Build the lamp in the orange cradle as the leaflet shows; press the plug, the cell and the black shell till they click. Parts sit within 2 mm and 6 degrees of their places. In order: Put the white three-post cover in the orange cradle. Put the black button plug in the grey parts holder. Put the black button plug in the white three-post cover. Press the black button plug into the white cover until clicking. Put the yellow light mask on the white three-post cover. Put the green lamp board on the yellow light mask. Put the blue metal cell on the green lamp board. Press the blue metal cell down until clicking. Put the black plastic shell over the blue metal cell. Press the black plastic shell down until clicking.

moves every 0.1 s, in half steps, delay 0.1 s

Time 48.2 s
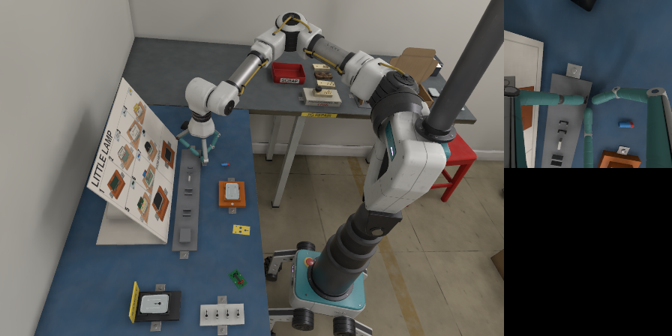C548 R475718453500600500597500475016t500485668i513507667m488507667e544618510

R504502498
R506500497
R506498497
R506498497
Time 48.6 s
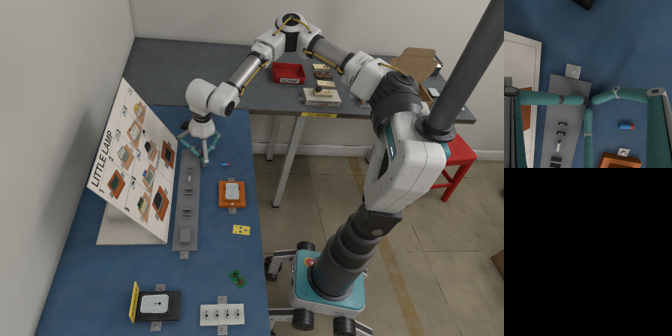C548 R476718453500600500597500475016t500485667i513507667m488507667e544619510

R506498497501500498500
hold
hold
R504498498t500501500
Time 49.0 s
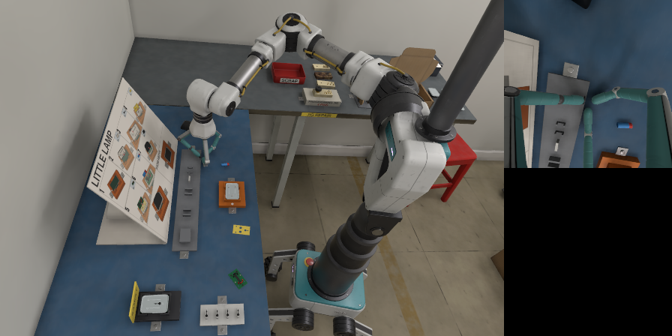C548 R477718453500600500597500475016t500485667i513507667m488507667e544619510

hold
hold
hold
hold
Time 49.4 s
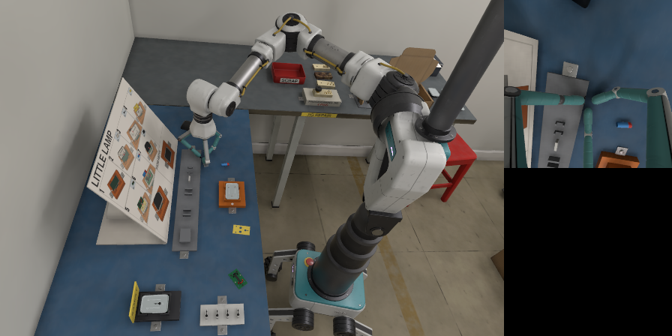C548 R477718453500600500597500475016t500486667i513507667m488507667e544619510

R504498498
R505496499
R506496497t500499501
R506496497
Rt500499500
R506498497
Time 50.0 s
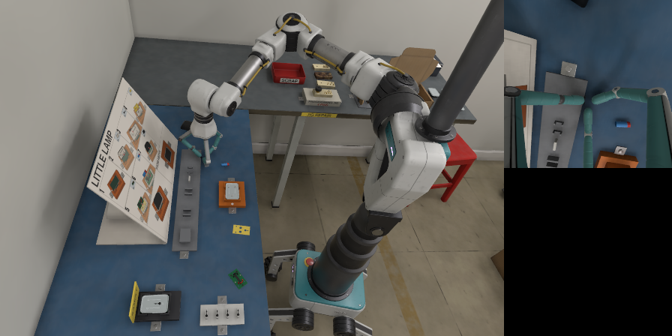C548 R478718453500600500597500475016t500485668i513507667m488507667e544619510

hold
hold
hold
hold
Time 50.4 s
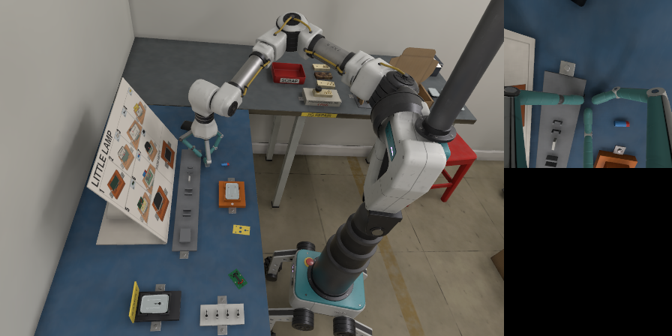C548 R478718453500600500597500475016t500485668i513507667m488507667e544619510

R504498498
R506498497
hold
R506498497
R506498497
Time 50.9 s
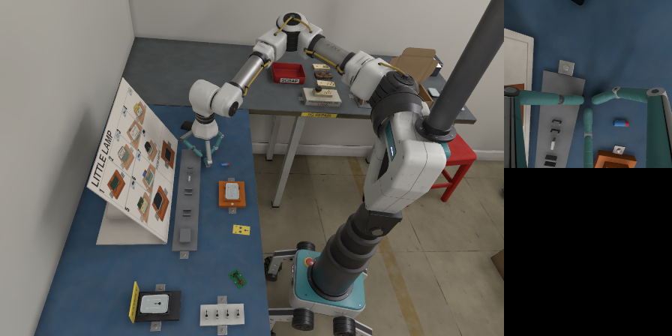C548 R479718452500600500597500475016t500485667i513507667m488507667e545619511

R506498497
R506498497
hold
hold
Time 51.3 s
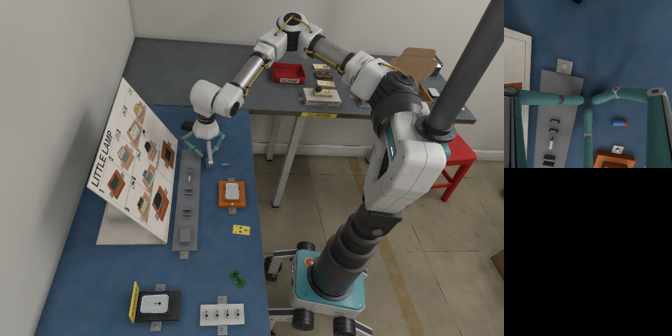C548 R480718452500600500597500475016t500485667i513507667m488507667e545619511

R504498498
hold
Rt500501500
hold
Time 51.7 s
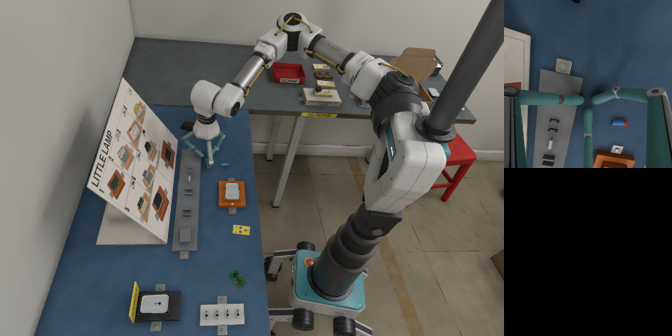C548 R480718452500600500597500475016t500485667i513507667m488507667e545619511

hold
R504496498
hold
R506496497
hold
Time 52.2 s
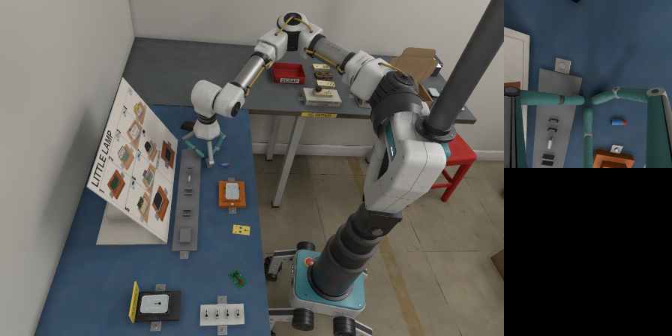C548 R480718452500600500597500475016t500486667i513507667m488507667e545619511

R506498497
hold
hold
R504498498
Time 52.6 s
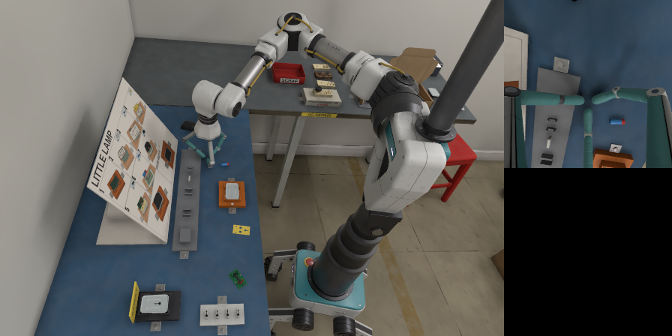C548 R481718452500600500597500475016t500486667i513507667m488507667e545619511

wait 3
R501494498500504500500t500497500i502502500m498501500
R501490498500512500500t500496500i503502500m497501500
R500488500500528500500t500497500
R499492502500542500500e502494501
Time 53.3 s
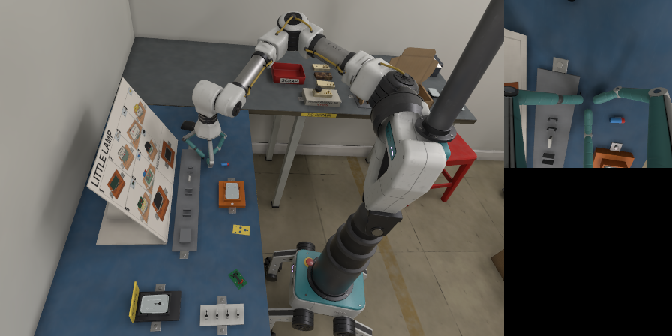C548 R481717452500600500595500470022t500482667i515509668m485508667e546618512

R497496505500556500500
R497498505500564500500
R497498505502566501500
R497498505502566501500
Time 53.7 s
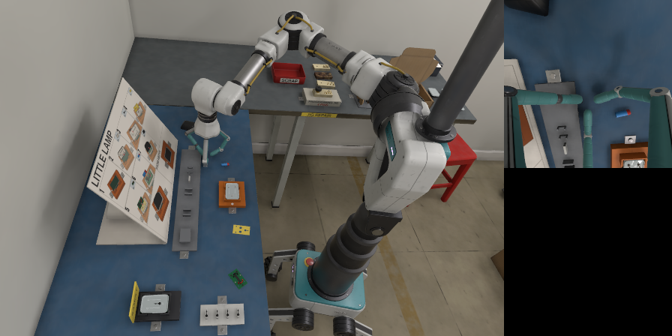C548 R480717453500600500580500440022t500482667i516509668m485508667e546618512

R498498503500558500500
R498498503500550500500
R499500502500536500500e500498500
R500500500500524500500
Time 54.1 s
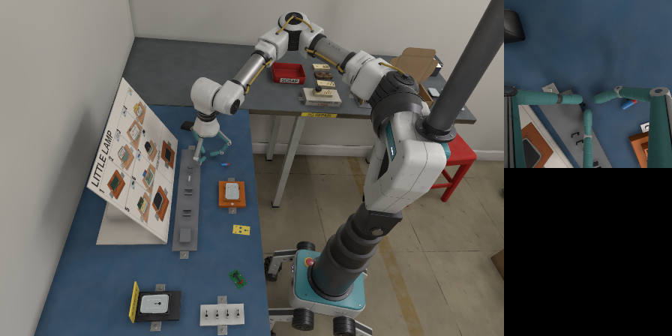C548 R480717454500600500558500419022t500482667i516509668m485508667e546619512

hold
hold
R501498498
hold
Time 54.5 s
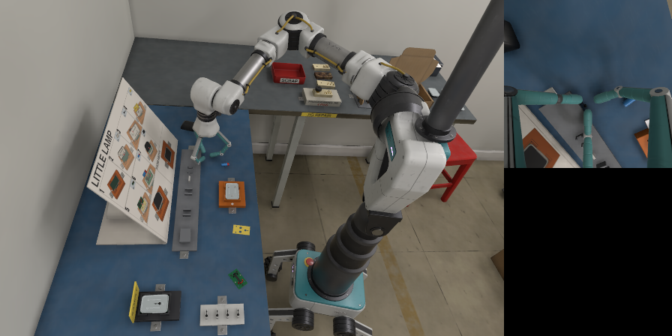C548 R480718454501600500554500416022t500482667i516509668m485508667e546618512

hold
R501498498502496501500t500494500i505503500m495503500
R500496500504490500500t500490500i508505500m492505500
R499496502509480501500i507504500
R498494503513470498500
R497494505515464497500
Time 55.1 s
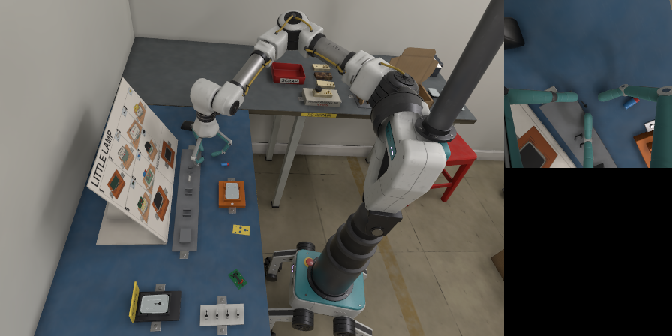C548 R479718455500600504562503421041t500473668i523513668m477513667e545618511

R497494505515460497500
R499494506514462496500
R499496506512466495500
R500496504509476496500
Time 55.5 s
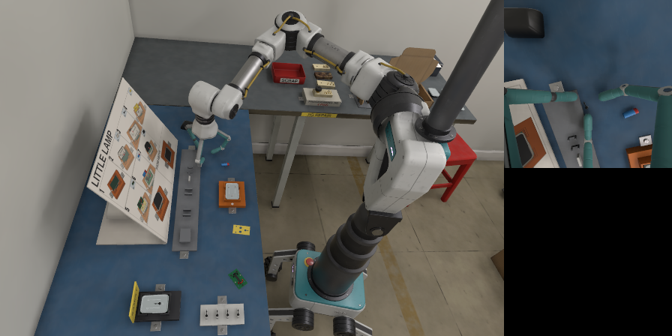C548 R479717457501599512578507438041t500473668i523514668m477513667e542617508

R499496502506484497500
hold
R501496498503496499500
hold
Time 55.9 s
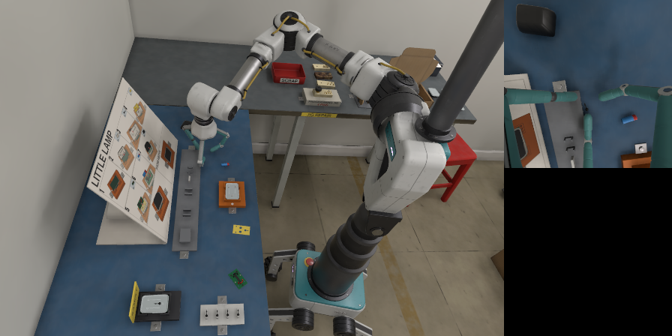C548 R478717457502599514581507442041t500473668i523514668m477513667e541616507

hold
hold
R503502499
R503506499
R503508499
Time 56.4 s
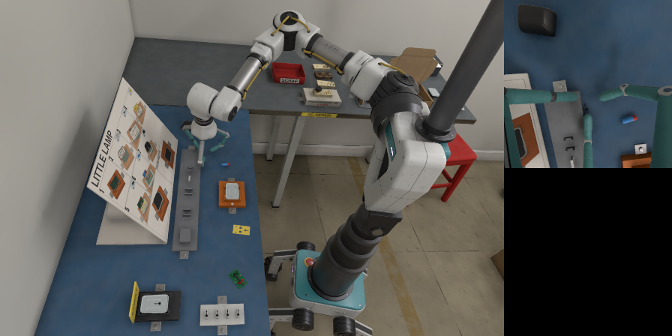C548 R478717457502599515582507443041t500473668i523514668m477513667e541617507

R503508499
R501504503
R502500508
R503498511500502500500
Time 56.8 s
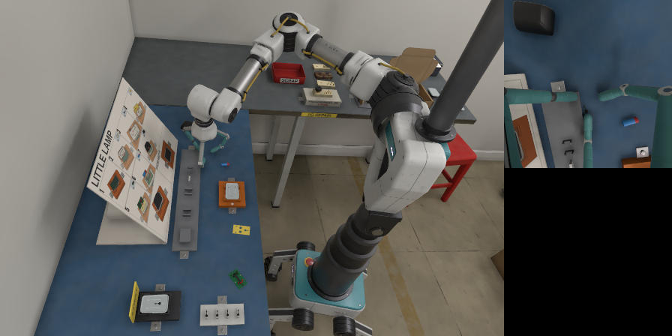C548 R478718458502599515582507443041t500473668i523514668m477513667e541617507

R506498513500506500500e510498510
R508498514500508500500e510498510
R510498515500508500500e510496510
R510498515500508500500
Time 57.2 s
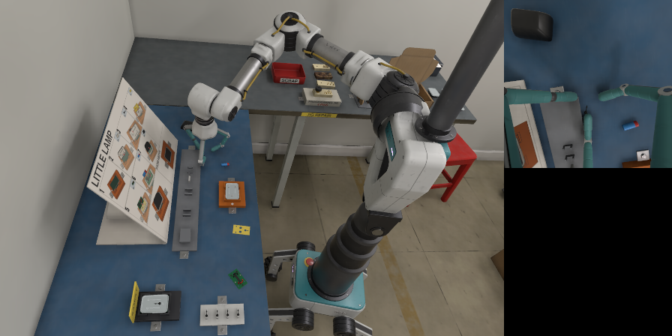C548 R479719461502599515579507440041t500473667i523514668m477513667e543617508

R509498512
R507496508502504501500
hold
hold
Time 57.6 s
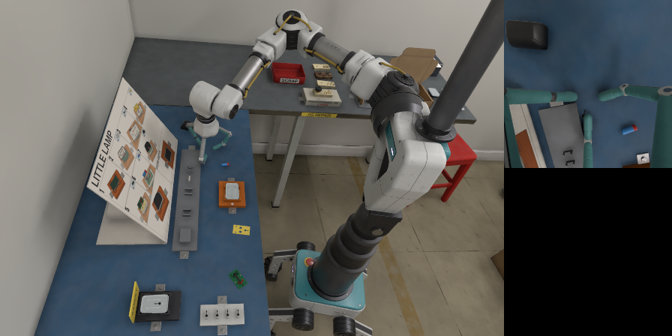C548 R480718463502599515578507438041t500473667i523514668m477513667e544616510

hold
R501498491
R499498486
R497498485500498500500
R495498488
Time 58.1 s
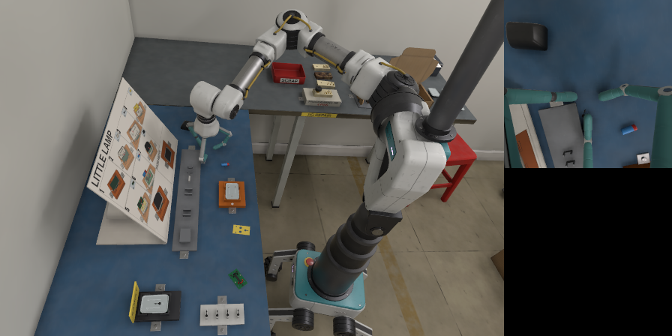C548 R480718462502599515578508438041t500473667i523514668m477513667e543616509

R495498493497496501500
R493498496495494501500
R496500500490496501500
R496502502486498501500
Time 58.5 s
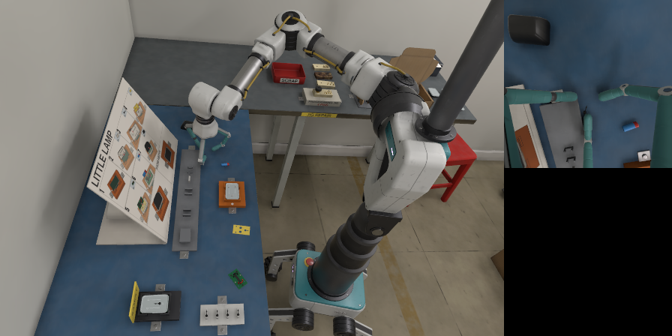C548 R479719461501599512579507440041t500473667i523514668m477513667e543617509

R499502506486500501500
R499500509489500503500
R501498510495504501500
R505498512497512501500
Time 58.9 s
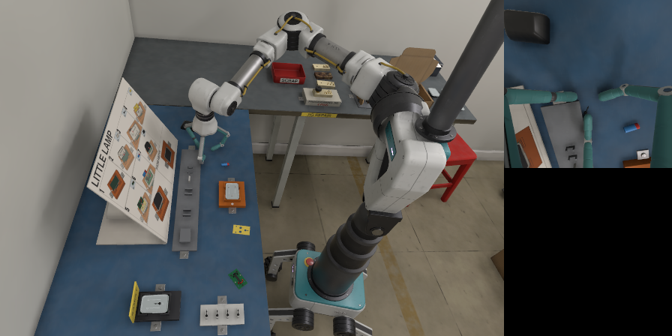C548 R478719461501600506579503439041t500473667i523514668m477513667e547618512

R506498510500520500500
R508498509500526500500
R509498508500532500500
R511498509500538500500
